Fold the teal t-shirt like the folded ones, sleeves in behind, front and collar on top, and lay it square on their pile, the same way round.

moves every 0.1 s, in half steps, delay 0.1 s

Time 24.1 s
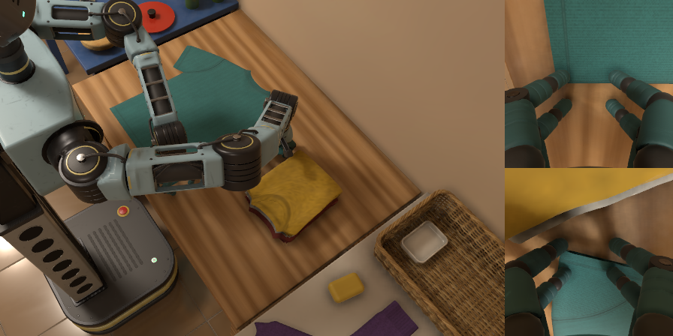C560 R532780424500600501406500467041t519471631i519528631m481528631r481471631e502690362 L465780399500600500582500557039t519528631i519473631m481472631r481528631e434699464

R504504502t500505500i500495500m500495500r500504500 L505504504t500495500m500506500r500495500
R504504502t500506500i500495500m500496500r500504500 L506504506t500495500i500505500m500506500r500495500
R505504501t500505500i500495500m500496500r500504500 L506502506t500495500i500499500m500506500r500495500
R505504501t500506500i500495500m500496500r500504500 L506504506t500495500i500499500m500506500r500495500
R505504501t500506500i500495500m500496500r500504500 L506504506t500495500m500506500r500495500
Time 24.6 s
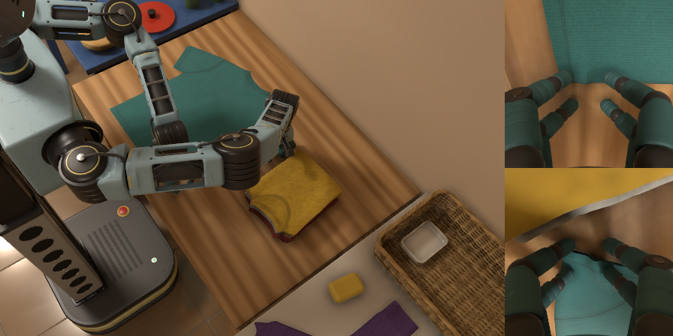C560 R532780425499600501406500467025t519480631i519521631m481525631r481476631e502691363 L466780400499600500582500557028t519521631i519477631m481481631r481521631e434699464

R505504501499500498500t500506500i500495500m500496501r500504501 L506504506t500495500m500506500r500495500
R506504503t500506500i500495500m500496501r500504501 L506502506t500495500i500499500m500506500r500495500
R506504503t500506500i500495500m500501500r500498500 L506504506t500495500m500506500r500495500
R506506503t500506500i500495500m500501500r500497500 L506504506t500495500m500506500r500495500
Rt500506500i500495500 L506504506t500495500m500506500r500495500
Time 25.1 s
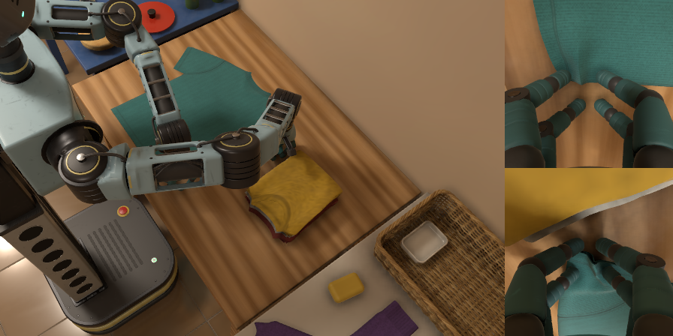C560 R534780425499600501406500467009t519489631i519514631m481524632r481481631e502691364 L467780400500600500582500557024t519514631i519474631m481490631r481514631e434699464

R503504501t500506500i500495500 Lt500495500i500499500m500506500r500495500
Rt500506500i500495500m500499500 Lt500495500m500506500r500495500
Rt500506500i500495500m500499500 Lt500495500m500505499r500494499
Ri500494500m500499500 Lt500495500r500493499
Ri500493499 Lt500495500r500493499
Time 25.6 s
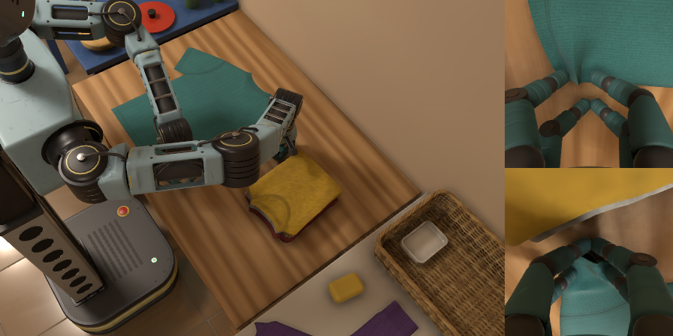C560 R535780426500600501406500466000t519496632i519509632m481526631r481478631e502692365 L468780401500600500582500557019t519507631i519472631m481495632r481509632e434699464

Ri500491499 Lt500495500r500492499
Rt500507496i500490495m500493498r500506498 Lt500496498i500506499m500509496r500491496
Rt500518490i500475485m500476492r500523492 Lt500486492i500524493m500526485r500475485
Rt500526482i500463472m500464482r500535481 Lt500478485i500537483m500538471r500463472
Rt500529479i500458467m500465480r500533479 Lt500480485i500536481m500541466r500459467
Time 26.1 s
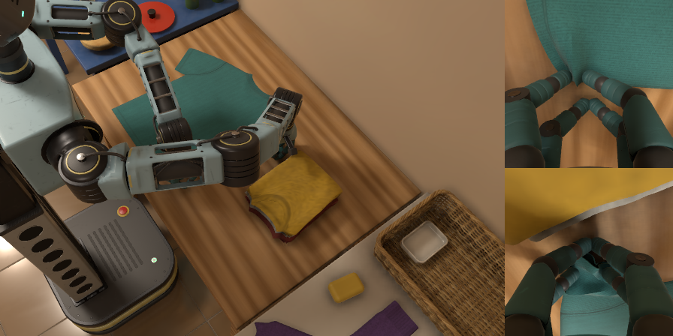C560 R534780426500600500406500467000t519498632i519508632m481518629r481485629e502692365 L468780401500600500582500557003t519498629i519479629m481495632r481506632e434699464

Rt500528480i500458467m500475485r500524484 Li500534481m500541466r500460467
hold
hold
hold
hold
hold
hold
hold
hold
hold
hold
hold
hold
hold
hold
Rm500475484
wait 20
R500498500499498498500 L501500502499500498500
R498490501 L499496503496500498500
R498482501498496497500 L499492503
R496474505499494494500 L498488504494500497500
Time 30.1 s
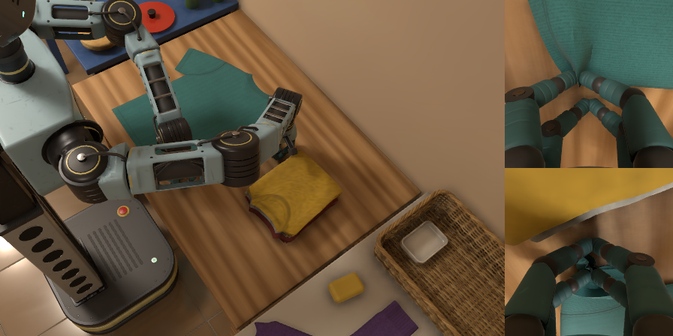C560 R535780426500600499406500466000t519499631i519508632m481510627r481495626e502691365 L468780401500600499582500557000t519498628i519482629m481496632r481506632e434699465

R492468507498494492500 L493484504493500495500
R491466508496494493500 L491482505492500493500
R491464512496494493500 L492482507492500493500
R488464516494494494500 L493482508492500493500
R486462520495492491500 L493480511492500493500
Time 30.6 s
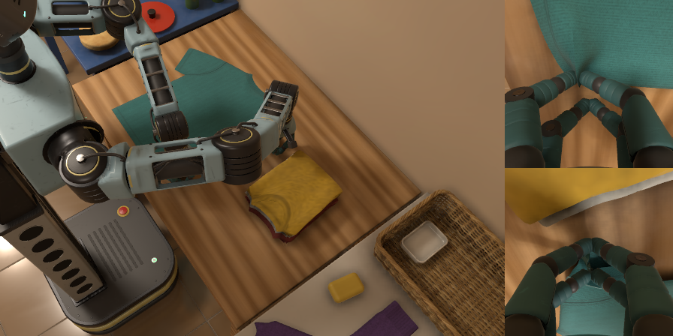C560 R534774427505600498407503463000t519499631i519508632m481510627r481495626e502687365 L467777402504600494582500557000t519498628i519482629m481496632r481506632e433698469

R482460524495492491500 L489480513490500494500
R479460528495492491500 L487480514490500494500
R475460533493492492500 L487480517489500493500
R472462539494492490500 L486480520489500493500
R469462543494490490500 L482480522489500493500
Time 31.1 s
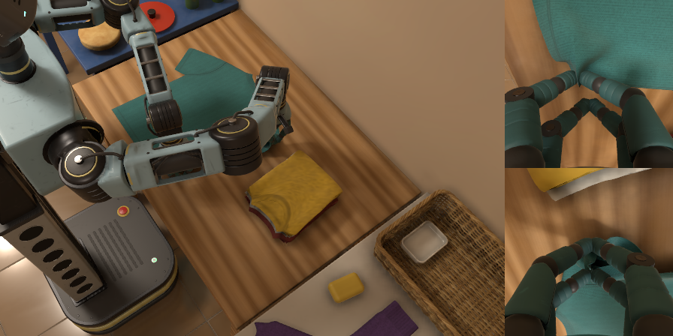C560 R531767432510599495410507457000t519499631i519508632m481510627r481495626e501683368 L466773404508599488582500557000t519498628i519482629m481496632r481506632e431695477

R465464548494490490500 L482480524489500493500
R463466552494490490500 L478482526488500491500
R460472555492490491500 L478484526486500492500
R459476561494490490500 L478486529486500492500
R455480563494490490500 L476488530486500492500
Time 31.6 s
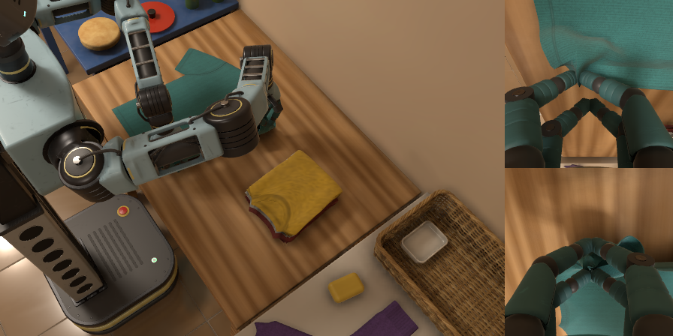C560 R525760441518598491414512451000t519499631i519508632m481510627r481495626e499679376 L463770408514597479582500557000t519498628i519482629m481496632r481506632e426694487

R455484565493490488500 L474488531486500492500
R454490564493490488500 L475492533488500491500
R455494565493490488500 L474494531488500491500
R454500564494490490500 L476498530488500491500
R456504560494490490500 L477500527489500493500
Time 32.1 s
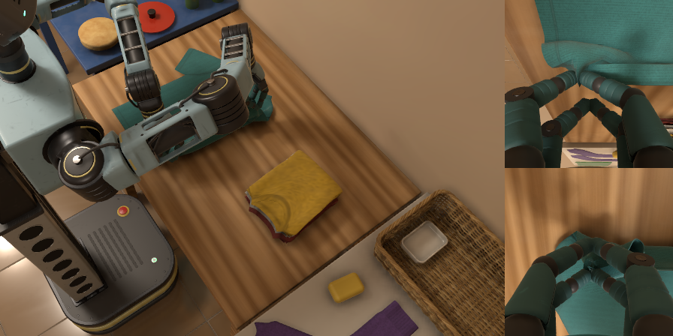C560 R517757454526596488418515444000t519499631i519508632m481510627r481495626e493679389 L458767415521593470582500557000t519498628i519482629m481496632r481506632e418694498

R467506542 L483500519490500494500e470498529
Re479504528 L490500510e479498516
hold
hold
hold
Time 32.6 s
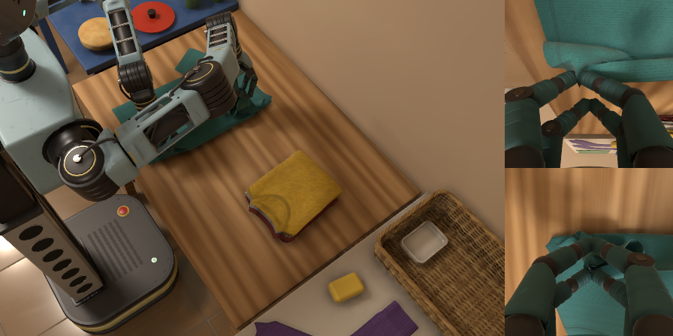C560 R511758462531594486421517441000t519499631i519508632m481510627r481495626e487680397 L455767418524590465582500557000t519498628i519482629m481496632r481506632e412694504

hold
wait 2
R501500497
hold
hold
R499498498
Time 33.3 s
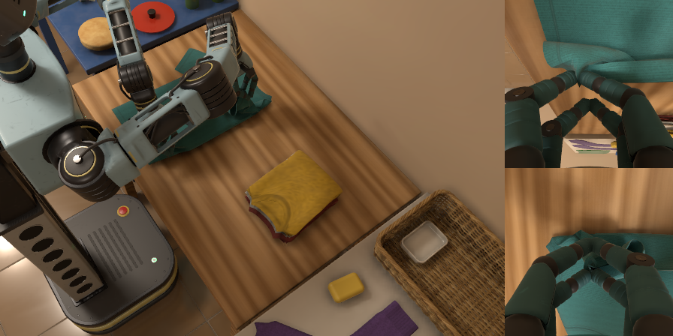C560 R511758462531594486421517441000t519499631i519508632m481510627r481495626e487680397 L456767418524590465582500557000t519498628i519482629m481496632r481506632e412694504

hold
hold
hold
hold
hold
Rr500523485
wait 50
R494500506499498498500 L496500500496500498500
R487504514499496494500 L495500503493500495500
R482508522498494492500 L492500507488498491500
R479510528497492490500 L491500508484500488500
